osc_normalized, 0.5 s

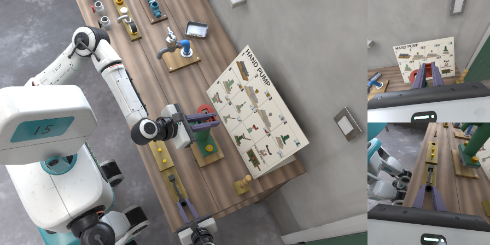R 331 -243 35, 10 76 -64, 99 -13 0, 22. L 526 -103 322, 86 -12 -50, -14 -99 0, 17. Base. Camera 212 -410 1375, 20 31 -93, 85 -53 1

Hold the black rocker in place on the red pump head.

[0.000, 0.000, 0.000, 0.000, 0.000, 0.000, 0.82, 0.003, -0.002, -0.072, 0.008, 0.009, 0.001, 0.87, 0.000, 0.000, 0.000]
